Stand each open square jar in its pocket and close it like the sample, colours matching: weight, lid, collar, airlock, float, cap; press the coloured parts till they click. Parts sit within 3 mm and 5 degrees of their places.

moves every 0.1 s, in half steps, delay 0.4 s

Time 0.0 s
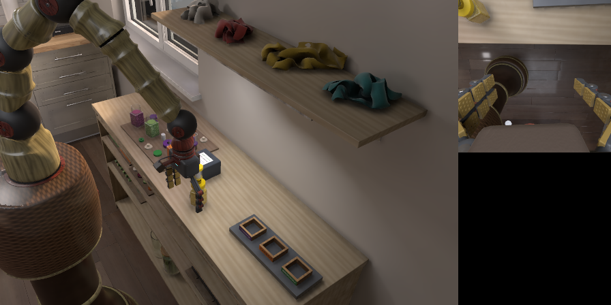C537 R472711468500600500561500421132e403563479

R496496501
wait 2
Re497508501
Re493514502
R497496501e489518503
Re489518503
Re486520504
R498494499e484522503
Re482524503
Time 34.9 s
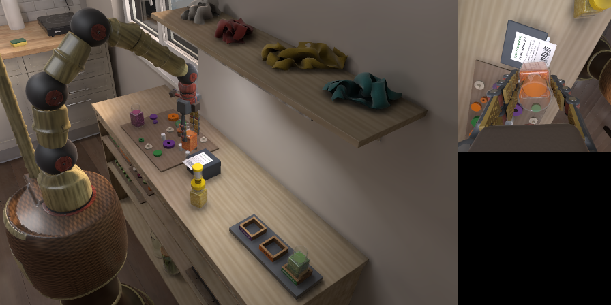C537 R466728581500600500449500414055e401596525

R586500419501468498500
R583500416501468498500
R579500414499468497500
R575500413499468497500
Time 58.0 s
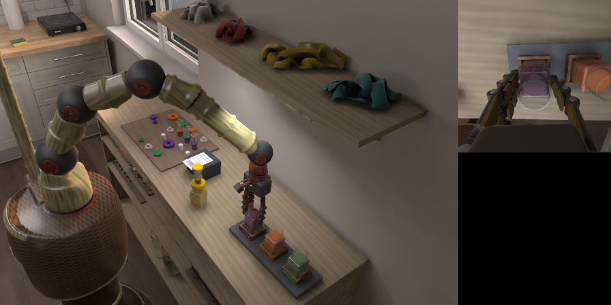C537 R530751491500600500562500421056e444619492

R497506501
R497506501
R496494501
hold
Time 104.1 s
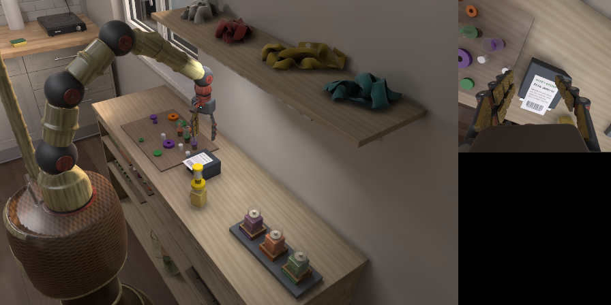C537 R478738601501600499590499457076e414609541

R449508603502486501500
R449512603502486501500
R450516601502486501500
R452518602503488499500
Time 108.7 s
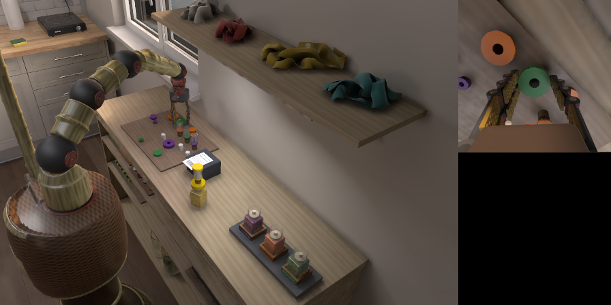C537 R444767675500600500599500487056e405651587

R520448458499504502500
R526464446500504500500
R534472435500504500500
R539482420498506499500
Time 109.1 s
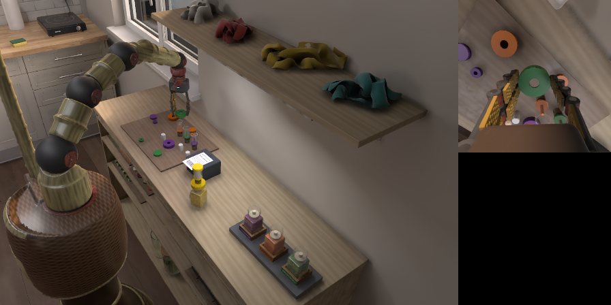C537 R445752672501600500599500485056e405642583

R547486408498508499500
R552490399498508499500
R555488396500508500500
R556488394500510500500
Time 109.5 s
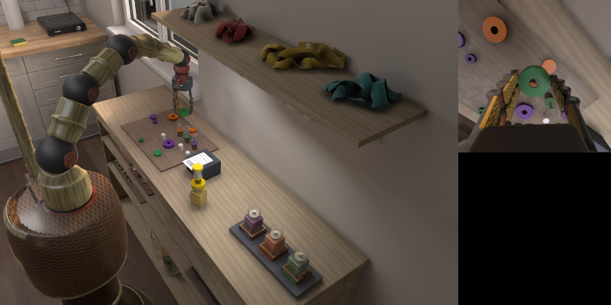C537 R451745661500600501598500482056e406633576

R554488394498510499500
R554488394498510499500
R556488394498510499500
R556488394498512499500
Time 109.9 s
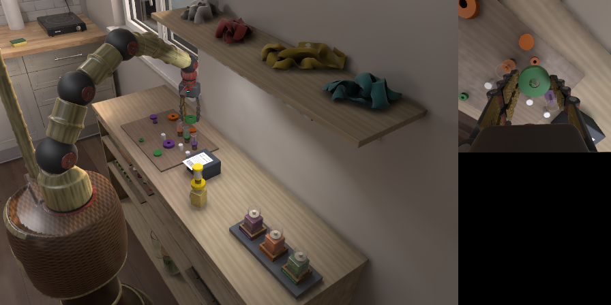C537 R461744642500600501597500476056e410624565

R556488394498512499500
R554488394500512500500
R554488394500512500500
R554490394498512499500
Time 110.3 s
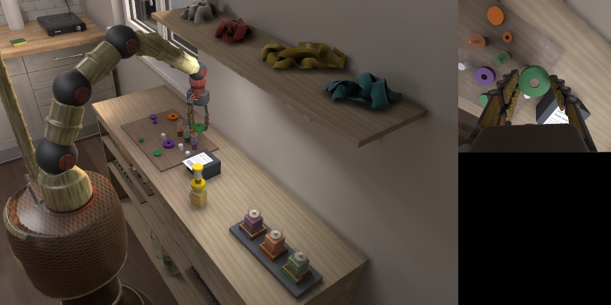C537 R473742621500600501595500469056e414617553

R555488396498510499500
R555488396498510499500
R556488394498512499500
R556488394498514499500
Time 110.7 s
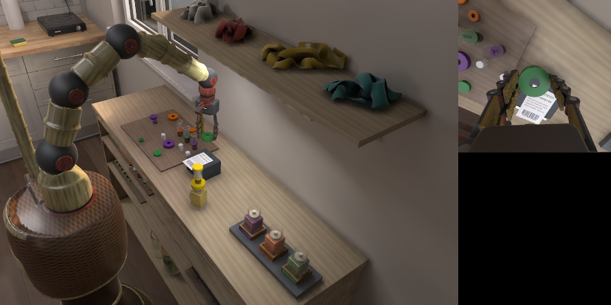C537 R484741599500600501592500461056e418612542

R556490394498512499500
R556490394500512500500
R554490394500512500500
R553488395498512499500
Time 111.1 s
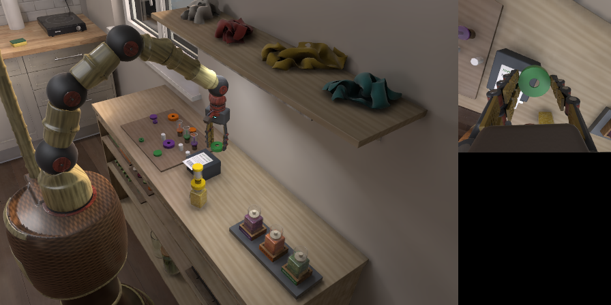C537 R495739579500600500589500454056e422610532

R553488395498512499500
R555488396498512499500
R555488396499512497500
R553490397499512497500
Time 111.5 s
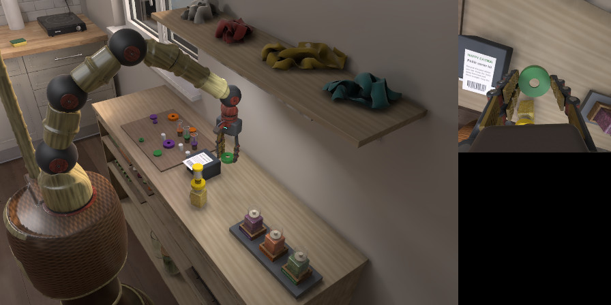C537 R507737557499600501584501447056e426609522

R553488397498512499500
R551488397498512499500
R553488397498512499500
R553490397499510497500
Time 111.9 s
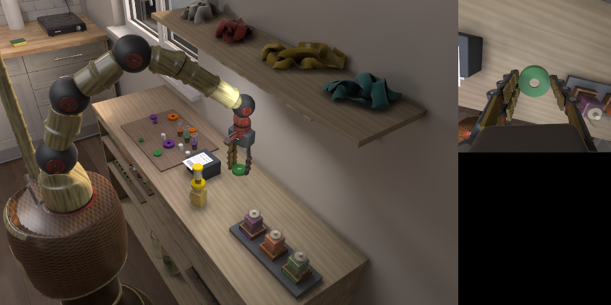C537 R518736536500600501580501440056e432610513

R553490397498510499500
R553488397498510499500
R553486397499510497500
R553488397499510497500
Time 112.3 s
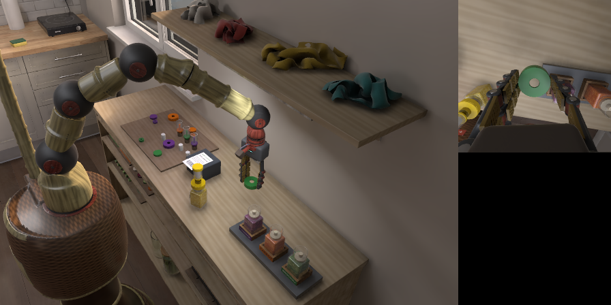C537 R529734515499600500574501433056e437612504

R552488399499510497500
R552490399498508499500
R552488399498508499500
R550488399498508499500
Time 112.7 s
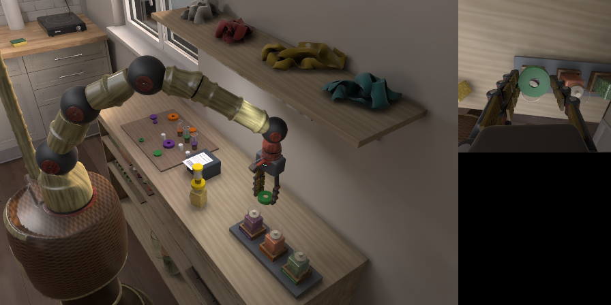C537 R541733494500600500570501428056e444618495

R550488401499506497500
R545490408501506498500
R540492416501506498500
R534498429
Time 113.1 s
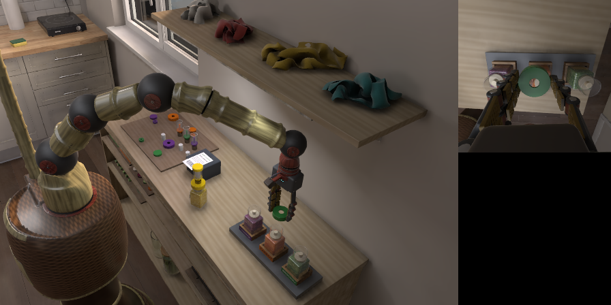C537 R552731473499600500565501424056e452626485

R528504440499502497500
R521514456
R512520470498502499500
R505518485
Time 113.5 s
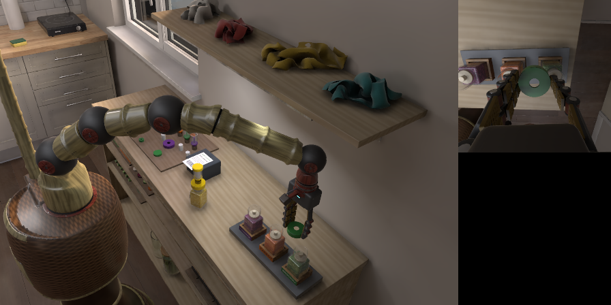C537 R562730455499600501562501421056e460637475

R499512496
R496504501
hold
R496496501
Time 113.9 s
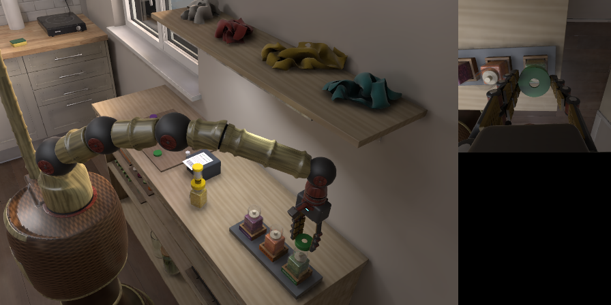C537 R567734446499600500561501421056e465648470

hold
hold
hold
hold
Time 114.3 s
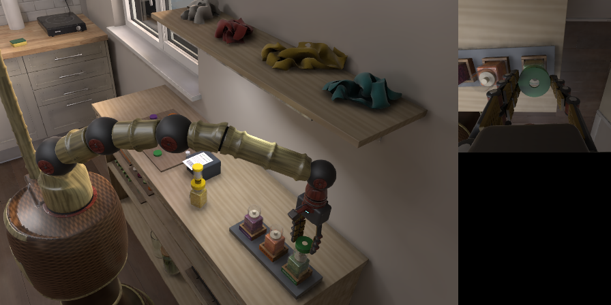C537 R567735446500600500561500421056e465649470

R492494504
R492496506
hold
hold
hold
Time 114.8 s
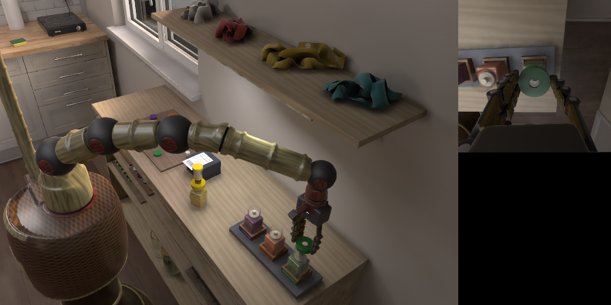C537 R567735446500600500561500421056e465649470

hold
R492498497
R489500494
R487502494
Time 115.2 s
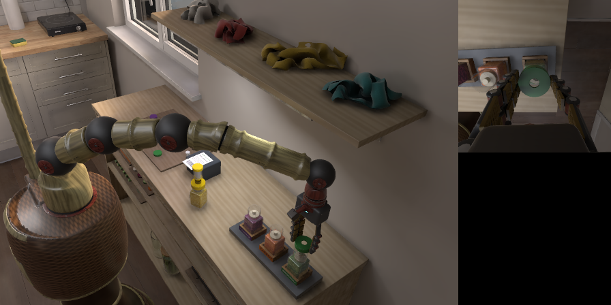C537 R567735447500600500561500421056e465648470

R487502494
R489502494
R491504495
R494506498
R496508501
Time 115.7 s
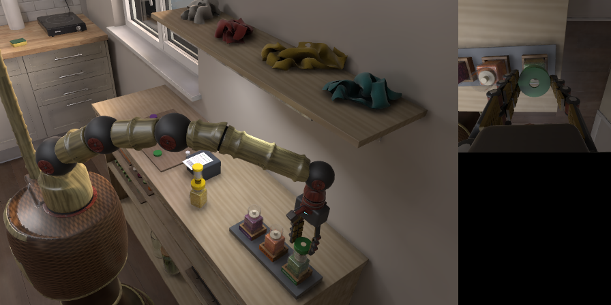C537 R566736446500600500561500421056e464648469

R496508501
R496508501
R496508501
R496508501
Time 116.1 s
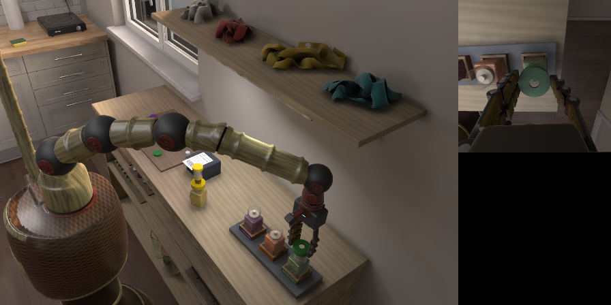C537 R565738445500600500561500421056e464647469

R496508501
R496506501
R496506501
R496508501
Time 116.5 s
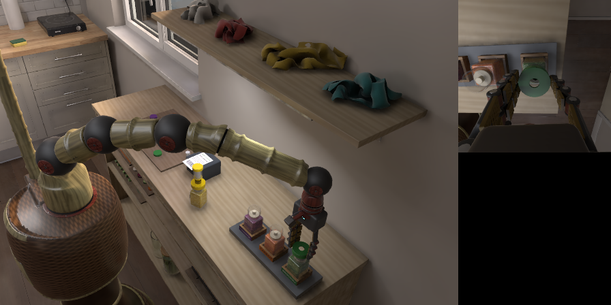C537 R565740445499600500561500421056e464648469

R494512500
R493516502500500500500
R493518502
hold
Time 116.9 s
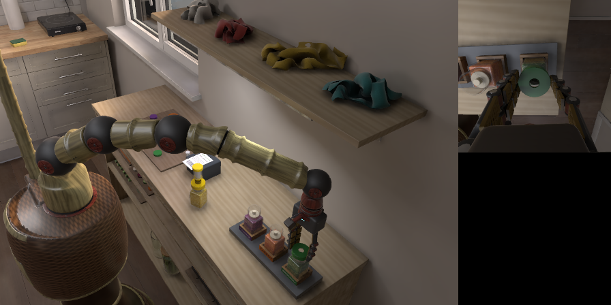C537 R565742445500600500561500421056e464649469

hold
R496508501
R496500501
R496496501
